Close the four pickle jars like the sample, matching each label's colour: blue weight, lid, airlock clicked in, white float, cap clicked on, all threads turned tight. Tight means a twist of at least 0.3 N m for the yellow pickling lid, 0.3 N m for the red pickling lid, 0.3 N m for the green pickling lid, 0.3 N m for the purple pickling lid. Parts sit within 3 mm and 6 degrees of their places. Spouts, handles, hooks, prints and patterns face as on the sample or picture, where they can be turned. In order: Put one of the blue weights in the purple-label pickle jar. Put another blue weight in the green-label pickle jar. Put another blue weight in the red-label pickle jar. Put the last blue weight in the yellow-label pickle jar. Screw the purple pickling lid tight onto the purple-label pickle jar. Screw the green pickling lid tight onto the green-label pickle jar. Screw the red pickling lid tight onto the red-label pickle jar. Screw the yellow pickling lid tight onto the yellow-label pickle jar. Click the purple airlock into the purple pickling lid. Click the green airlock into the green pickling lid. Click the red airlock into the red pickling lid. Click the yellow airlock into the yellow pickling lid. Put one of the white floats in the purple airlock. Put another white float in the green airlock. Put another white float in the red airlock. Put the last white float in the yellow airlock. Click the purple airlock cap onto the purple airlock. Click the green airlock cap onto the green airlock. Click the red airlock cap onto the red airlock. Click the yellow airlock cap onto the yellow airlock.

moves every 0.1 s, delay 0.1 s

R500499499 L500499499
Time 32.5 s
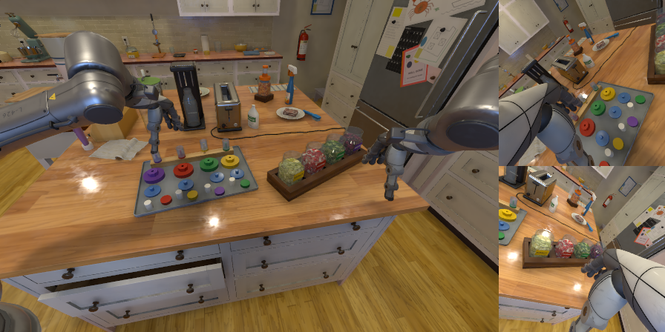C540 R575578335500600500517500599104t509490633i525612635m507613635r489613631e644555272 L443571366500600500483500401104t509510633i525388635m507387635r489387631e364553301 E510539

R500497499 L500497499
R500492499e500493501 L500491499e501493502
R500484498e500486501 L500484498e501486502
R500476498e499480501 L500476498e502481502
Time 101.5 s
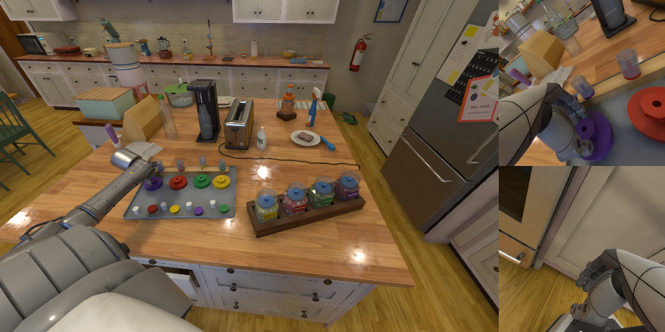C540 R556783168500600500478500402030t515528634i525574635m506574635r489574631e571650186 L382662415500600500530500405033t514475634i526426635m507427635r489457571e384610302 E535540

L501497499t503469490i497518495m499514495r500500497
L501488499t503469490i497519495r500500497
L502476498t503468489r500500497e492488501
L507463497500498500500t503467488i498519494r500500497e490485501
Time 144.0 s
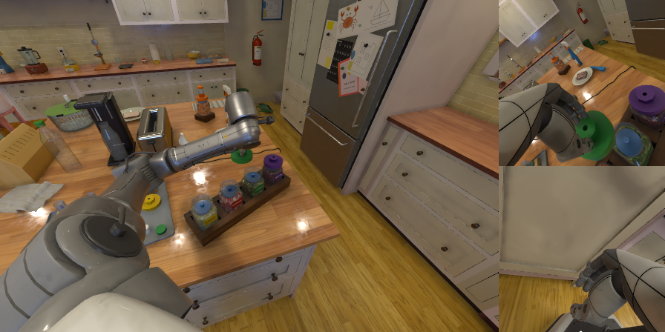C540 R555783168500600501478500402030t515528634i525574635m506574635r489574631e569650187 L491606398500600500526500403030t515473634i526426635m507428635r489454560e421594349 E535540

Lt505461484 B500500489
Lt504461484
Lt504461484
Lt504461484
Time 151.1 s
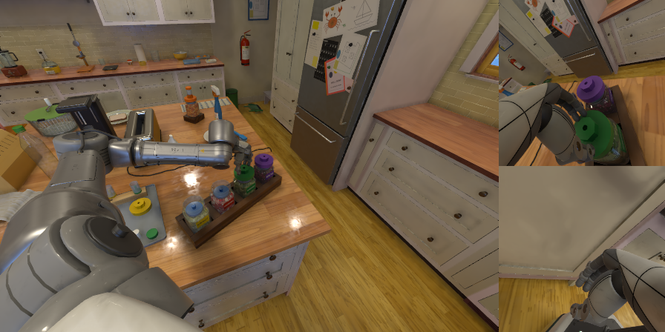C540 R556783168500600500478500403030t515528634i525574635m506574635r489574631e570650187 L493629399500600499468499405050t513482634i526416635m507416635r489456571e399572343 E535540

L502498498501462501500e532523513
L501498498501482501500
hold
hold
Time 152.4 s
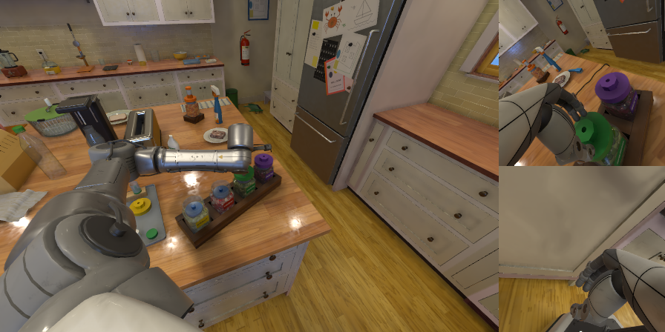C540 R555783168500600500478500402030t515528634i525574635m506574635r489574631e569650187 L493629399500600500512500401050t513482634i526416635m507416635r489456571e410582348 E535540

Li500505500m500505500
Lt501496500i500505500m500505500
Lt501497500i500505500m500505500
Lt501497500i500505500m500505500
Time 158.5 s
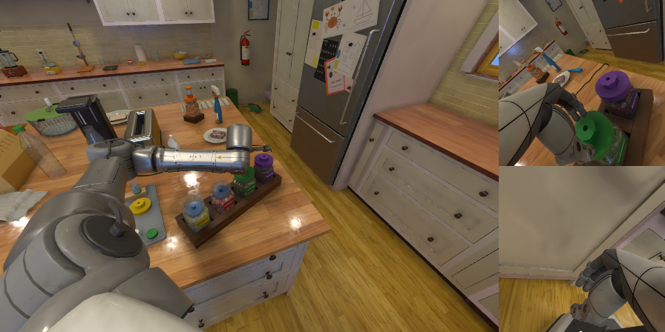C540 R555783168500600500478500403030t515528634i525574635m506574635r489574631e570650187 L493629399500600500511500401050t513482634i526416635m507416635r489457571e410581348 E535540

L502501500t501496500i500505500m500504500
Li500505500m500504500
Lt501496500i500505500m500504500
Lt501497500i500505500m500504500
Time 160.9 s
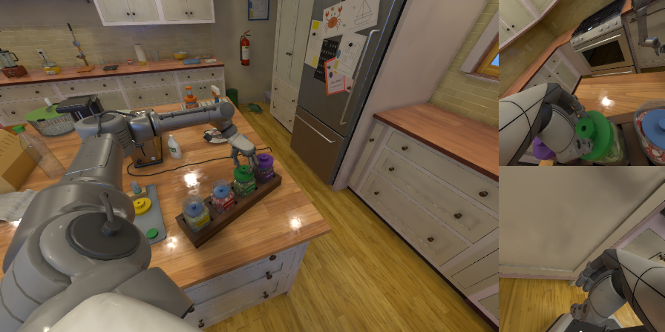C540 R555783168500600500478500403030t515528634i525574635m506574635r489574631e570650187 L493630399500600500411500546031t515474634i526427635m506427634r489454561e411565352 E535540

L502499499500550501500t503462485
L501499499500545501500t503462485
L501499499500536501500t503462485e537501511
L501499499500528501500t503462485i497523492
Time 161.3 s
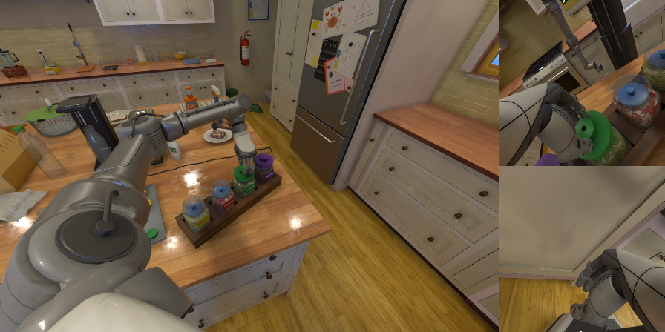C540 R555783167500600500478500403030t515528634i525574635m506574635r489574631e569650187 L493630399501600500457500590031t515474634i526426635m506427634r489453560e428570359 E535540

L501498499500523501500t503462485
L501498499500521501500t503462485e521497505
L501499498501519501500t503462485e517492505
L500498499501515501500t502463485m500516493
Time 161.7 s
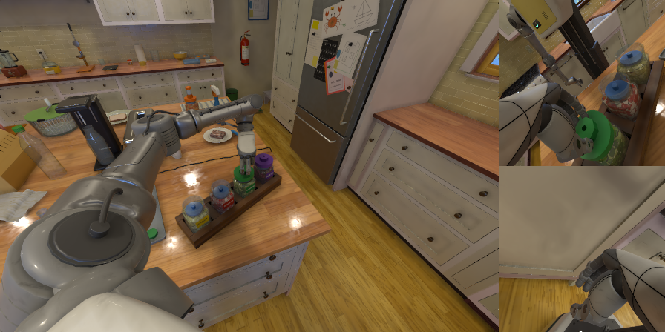C540 R555783167500600500478500403030t515528634i525574635m506574635r489574631e570650187 L494630399500600500487500599030t515473634i526426635m506428634r489453560e437570361 E535540

Lt502463486
L499498499t502463486
L499498499500502500500t502463486i497525492
Lt502463486m501515494
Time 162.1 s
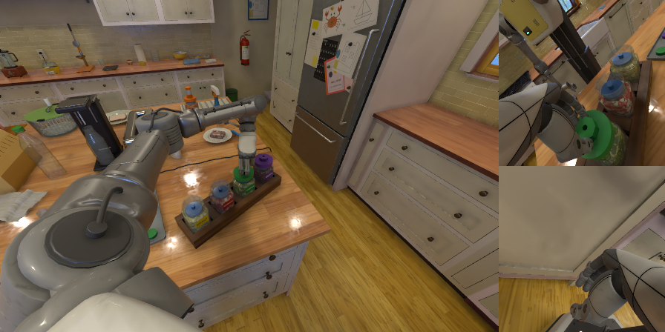C540 R555783167500600500478500403030t515528634i525574635m506574635r489574631e569650187 L494630399500600500495500600030t515473634i526425636m506428634r489453560e439568362 E535540

Lt502465487i497524492m500514494
L499498499501503500500t500482495i498512497m500507497e504495502
L499498499501504500500t500501500i500501500m499500500e504492502
L499497499500504500500i501500500m500499500
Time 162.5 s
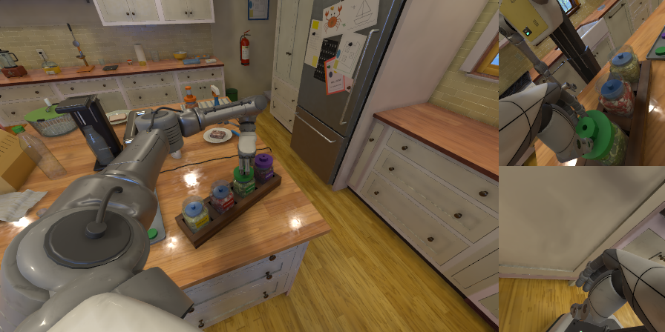C540 R555783167500600500478500402030t515528634i525574635m506574635r489574631e569650187 L494630399500600500496500600031t515473634i525424636m505428634r489453560e439568362 E535540

Li501500500
Lt500500499i500500499m501499500
Lt500501500i500499500m501499500
L498492498t499505500i500496500m500495500r500501501
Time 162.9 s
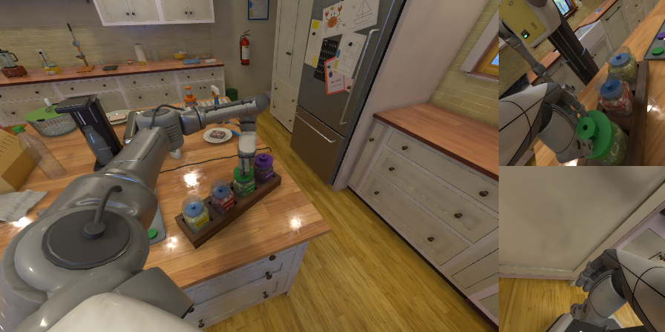C540 R555783167500600500478500402030t515528634i525574635m506574635r489574631e569650187 L494630399500600500498500600035t514475633i526422636m505426635r489453560e440566362 E535540

L498482499t499506501i499494500m501491500r500502505e501488502
L496475502501491500500t499504501i499496500m501491500r500503507e495483502
L492472507500477500500t500501500i500500499m501496500r500503507e484483498
L486476512500467500500i500502500m501501500r500501506e477487496
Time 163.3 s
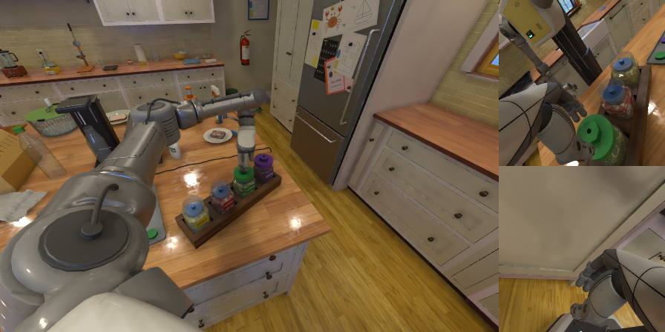C540 R555784167500600500478500403030t515528634i525574635m506574635r489574631e569650187 L492623400500600500490500600048t513481634i525417636m506417635r489456566e438562362 E535540

L481481516500464500500t500499500e474489494
L484488513500473500500
L492494507500486499500r500500501
L499498501
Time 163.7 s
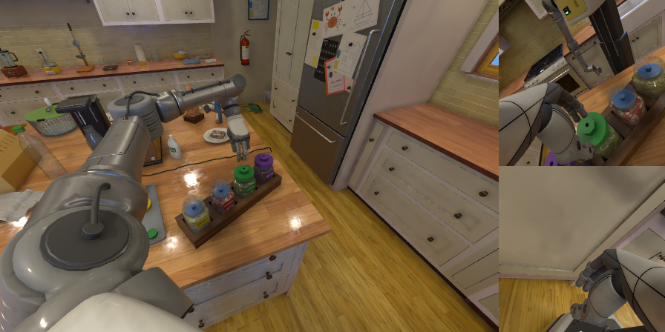C540 R556783167500600500478500402030t515528634i525574635m506574635r489574631e570650187 L486617406499600500450500587045t514480634i525419636m507419635r489456570e429557360 E535540

Lr500500501
hold
hold
hold
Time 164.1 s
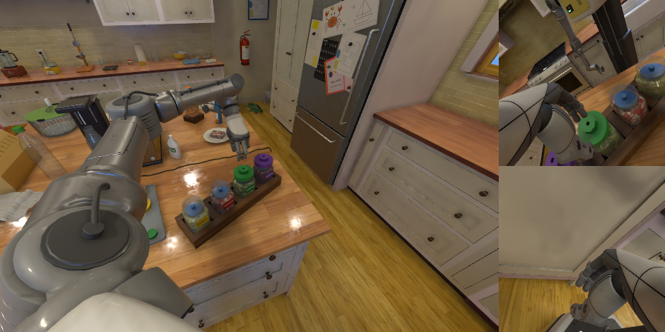C540 R555783167500600500478500403030t515528634i525574635m506574635r489574631e569650187 L486617406500600500449500586045t514480634i525419636m507419635r489456571e428557360 E535540

L498498497
hold
hold
hold
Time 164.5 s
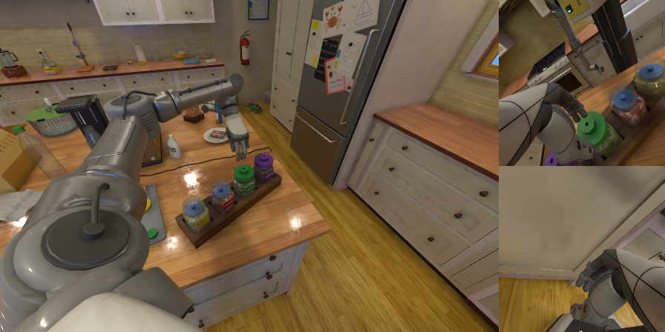C540 R555783167500600500478500403030t515528634i525574635m506574635r489574631e569650187 L486616406500600500449500586045t514480634i525419636m507419635r489456571e427557360 E535540

B500500501
B501500507
B502500517
B504500529
B505500541
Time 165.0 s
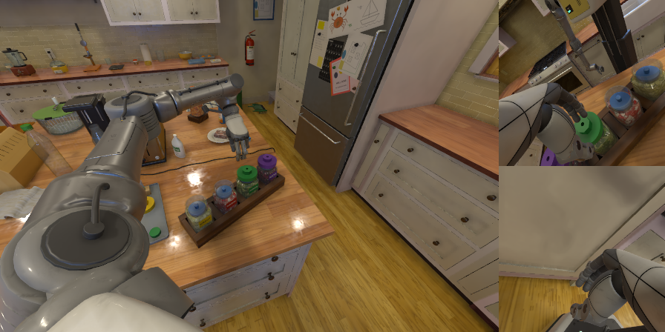C540 R555783167500600500478500402030t515528634i525574635m506574635r489574631e569650186 L486616406500600500449500586045t514480634i525419636m507419635r489456571e428557361 E535540

B507500552
B508500561
B509500568
B509500575
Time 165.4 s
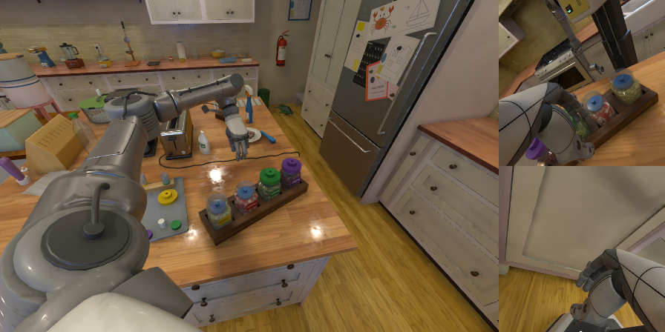C540 R555783167500600500478500402030t515528634i525574635m506574635r489574631e568650185 L486616406500600500449500586045t514480634i525419636m507419635r489456571e430557361 E535540

B510500580
B511500583
L500499498 B511500583
B511500582
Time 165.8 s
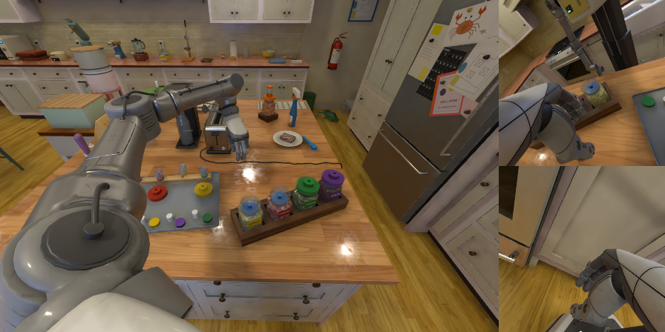C540 R555783167500600500478500402030t515528634i525574635m506574635r489574631e568650184 L486616406500600500449500586045t514480634i525419636m507419635r489456571e431557361 E535540

B510500580
B510500576
B509500569
B508500560
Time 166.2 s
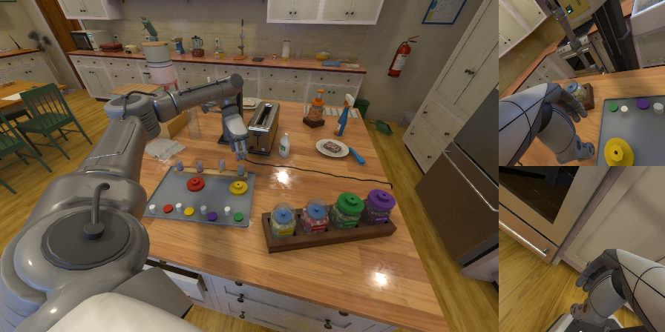C540 R555783167500600500478500403030t515528634i525574635m506574635r489574631e568650184 L486616406500600500449500586045t514480634i525419636m507419635r489456571e430557361 E535540

B506500552
B505500541
B504500530
B502500518
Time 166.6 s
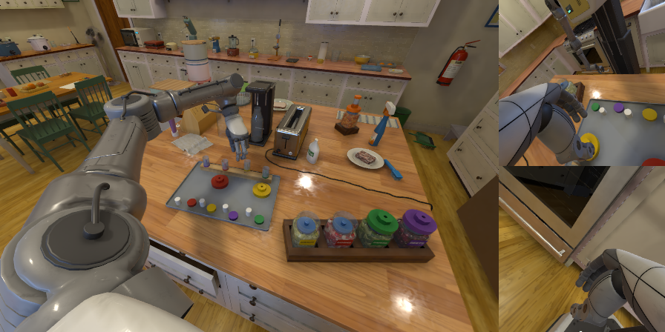C540 R555783167500600500478500403030t515528634i525574635m506574635r489574631e569650186 L486616406500600500449500586045t514480634i525419636m507419635r489456571e429557360 E535540

hold
hold
hold
hold
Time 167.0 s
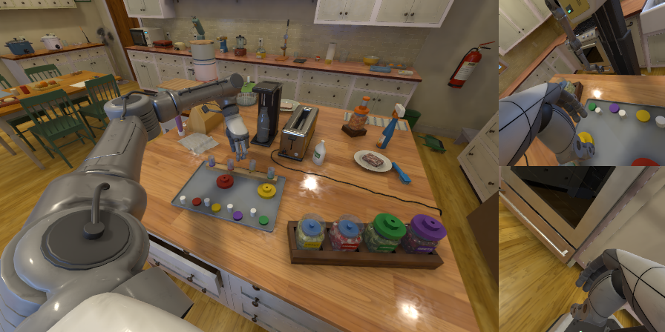C540 R555783167500600500478500403030t515528634i525574635m506574635r489574631e569650187 L486616406500600500449500586045t514480634i525419636m507419635r489456571e427557360 E535540

hold
L493510504500486500500
L486520510500473500500
L480526513500466500500
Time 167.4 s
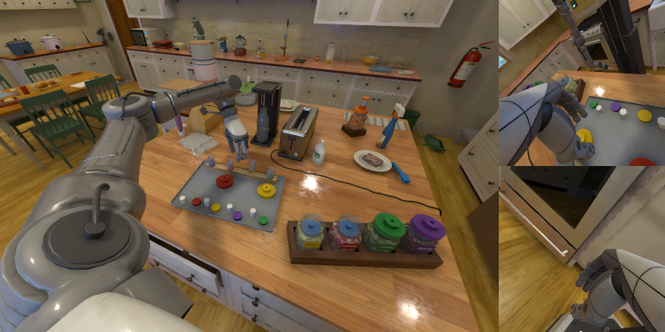C540 R555783167500600500478500402030t515528634i525574635m506574635r489574631e569650187 L484619407500600500439500579045t514480634i525419636m507419635r489456571e425557359 E535540

L480525513500465499500
L481526513501464499500e473503489
Re500500501 L482526513501465500500e475501488
L482526512501467500500e478501489
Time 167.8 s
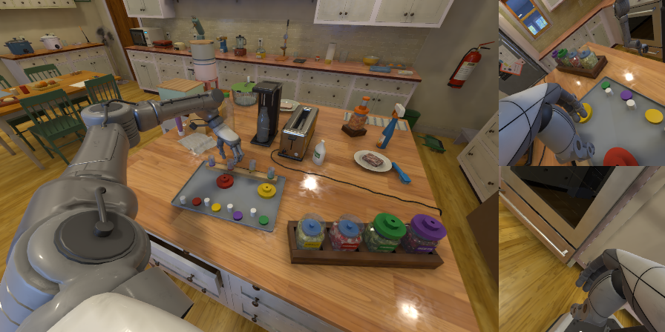C540 R555783167500600500478500402030t515528634i525574635m506574635r489574631e570650186 L477630413500600500409500542045t514480634i525419636m507419635r489456571e415559355 E535540

L482525512501471500500
L484521510501481500500
L488515507
L494508504
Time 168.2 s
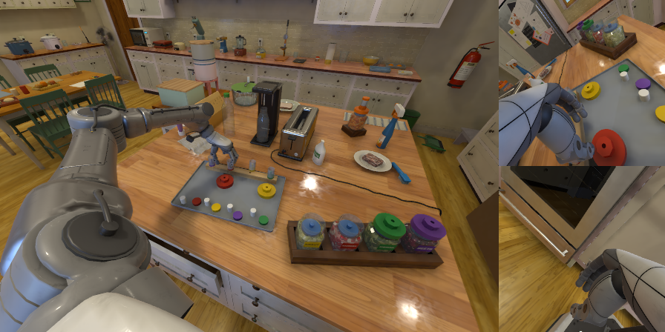C540 R555783167500600500478500403030t515528634i525574635m506574635r489574631e570650187 L470640418500600500400500509045t514480634i525419636m507419635r489456571e409560351 E535540

L498503501
hold
hold
hold
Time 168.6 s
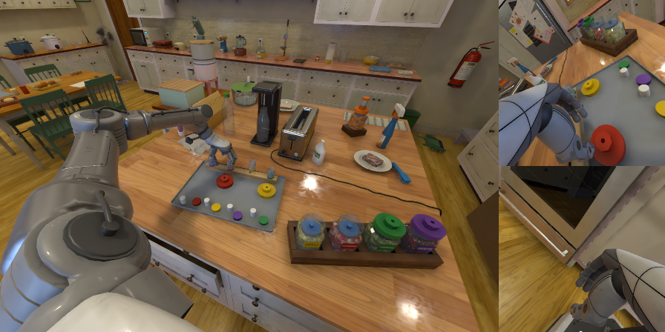C540 R555783167500600500478500403030t515528634i525574635m506574635r489574631e570650187 L469641419500600500400500509045t514480634i525419636m507419635r489456571e409562351 E535540

hold
hold
hold
L501498499
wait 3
Le500506499
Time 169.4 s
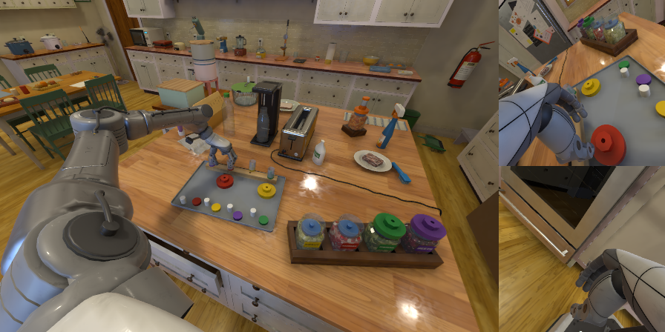C540 R555783167500600500478500403030t515528634i525574635m506574635r489574631e570650187 L469641419500600500400500509045t514480634i525419636m507419635r489456571e409562351 E535540

L501499498e498516497
Le497524495
Le498528494
Le500530494
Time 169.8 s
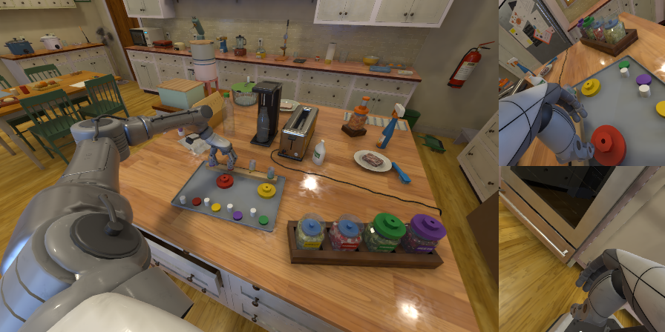C540 R555783167500600500478500403030t515528634i525574635m506574635r489574631e570650187 L469641419500600500400500509045t514480634i525419636m507419635r489456571e408567350 E535540

Le502531494
Le505533494
Le507533494
L500499498500500500500e511534494
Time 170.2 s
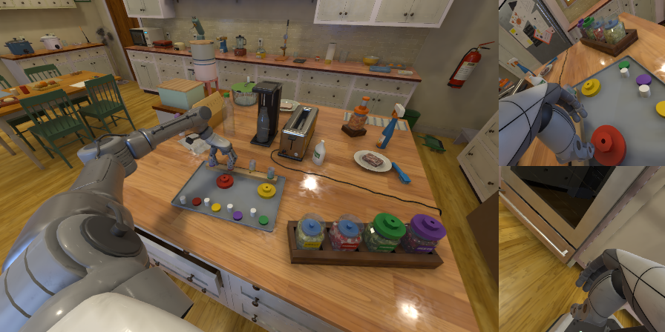C540 R555783167500600500478500402030t515528634i525574635m506574635r489574631e570650187 L469641419500600500400500509045t514480634i525419636m507419635r489456571e408580347 E535540

L500499498e514534494
Le516531495
hold
hold
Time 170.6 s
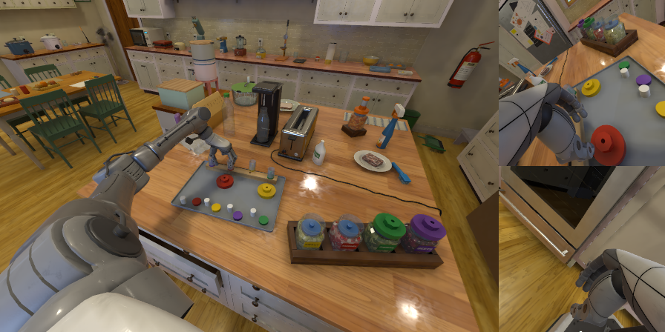C540 R555783167500600500478500403030t515528634i525574635m506574635r489574631e570650187 L469641419500600500400500509045t514480634i525419636m507419635r489456571e412593345 E535540

hold
hold
L500519499
L499538499
L499545498
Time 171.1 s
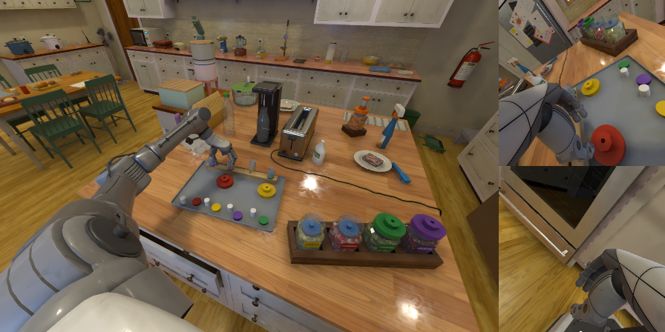C540 R555783168500600500478500402030t515528634i525574635m506574635r489574631e570650187 L469644420500600500400500509045t514480634i525419636m507419635r489456571e414595345 E535540

L500537499
L500527498
L500518498501500500500
L500508498
